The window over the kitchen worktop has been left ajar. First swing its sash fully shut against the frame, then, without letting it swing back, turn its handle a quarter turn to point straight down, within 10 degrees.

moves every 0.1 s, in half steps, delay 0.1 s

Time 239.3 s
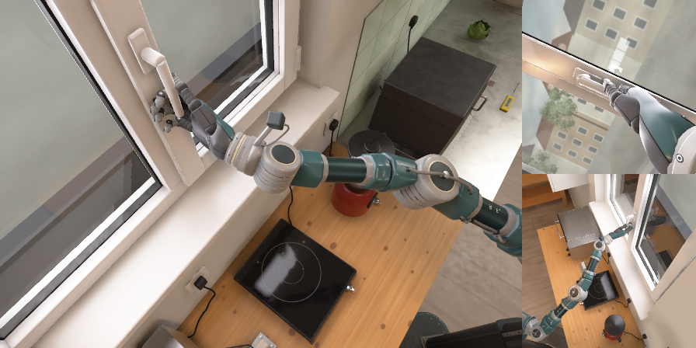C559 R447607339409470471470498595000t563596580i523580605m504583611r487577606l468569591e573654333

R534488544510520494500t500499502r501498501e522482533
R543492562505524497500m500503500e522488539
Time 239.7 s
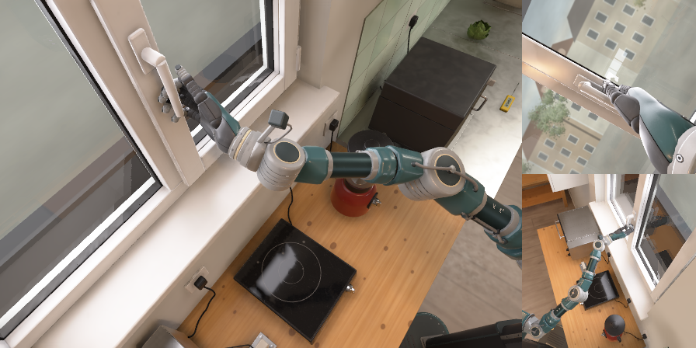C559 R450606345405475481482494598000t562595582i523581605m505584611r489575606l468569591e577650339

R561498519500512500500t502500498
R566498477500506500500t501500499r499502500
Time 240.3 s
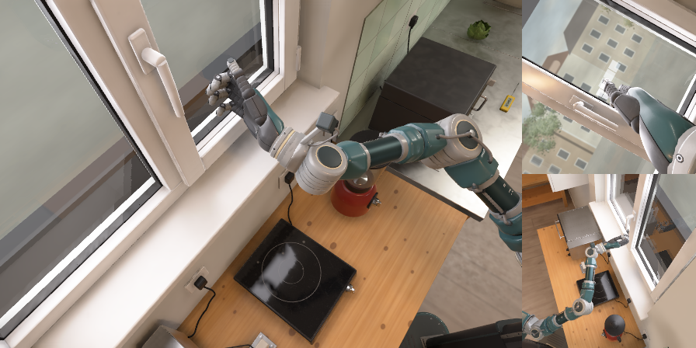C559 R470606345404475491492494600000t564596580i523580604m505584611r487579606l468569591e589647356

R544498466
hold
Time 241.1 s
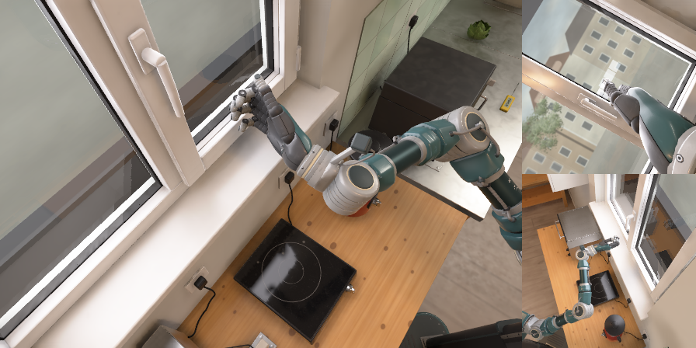C559 R480606337404475491492494599000t564596580i523580604m505584611r487579606l468569591e593646359

hold
hold
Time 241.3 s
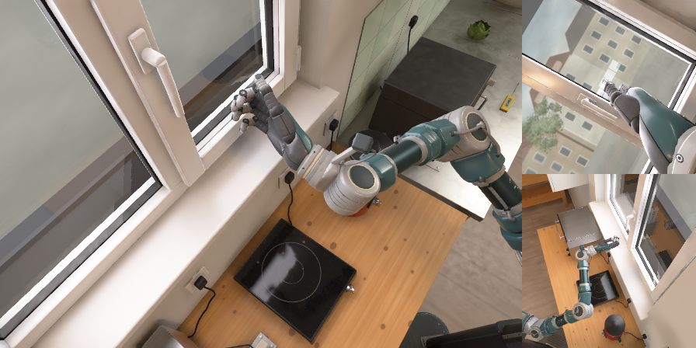C559 R480606337404475491492494599000t564596580i523580604m505584611r487579606l468569591e593646359

hold
hold
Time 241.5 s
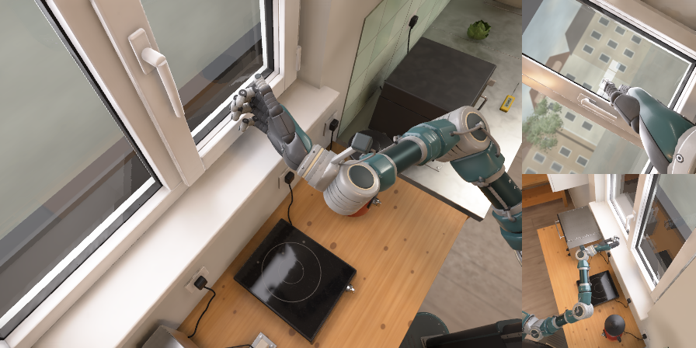C559 R480606338404475491492494599000t564596580i523580604m505584611r487579606l468569591e593646359

hold
hold
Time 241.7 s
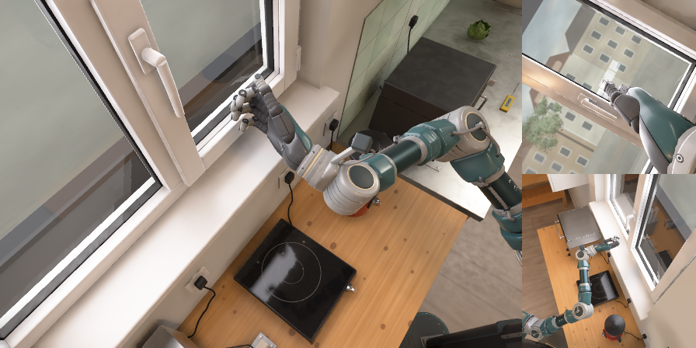C559 R480606337404475491492494599000t564596580i523580604m505584611r487579606l468569591e593646359

hold
hold
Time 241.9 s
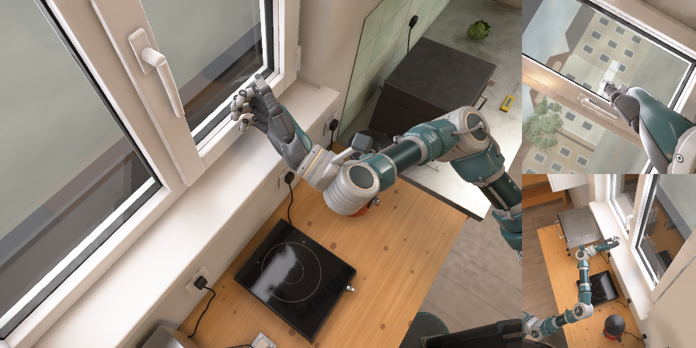C559 R480606337404475491492494599000t564596580i523580604m505584611r487579606l468569591e593646359

done
